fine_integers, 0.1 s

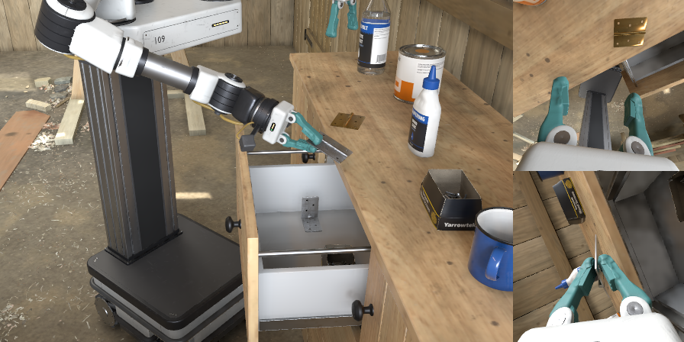R 609 -137 289, 91 24 -34, -33 -9 -94, 1. L 483 138 429, 0 0 -100, 0 -100 0, 72. Camera 1126 -902 726, -57 67 -48, 76 65 0
60876,-13714,28865,-16011,12316,-8597,120,48283,13799,42854,-31409,3,-30,7200

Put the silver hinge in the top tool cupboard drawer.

60930,-13695,28828,-16062,12321,-8596,0,48393,13816,42804,-31415,3,-40,7200
